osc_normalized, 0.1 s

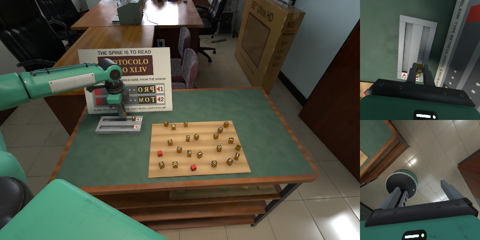R 404 -413 325, 0 0 -100, 0 -100 0, 110. L 545 517 67, -1 1 -100, 90 43 0, 17. Base. Head 25 45. Camera 127 35 601, 64 30 -71, 42 -91 0

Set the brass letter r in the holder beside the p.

[0.000, 0.000, 0.000, 0.000, 0.000, 0.000, -1.00, 0.013, -0.029, -0.025, 0.000, 0.000, 0.000, 0.79, 0.000, 0.000, 0.000, 0.000, 0.000]
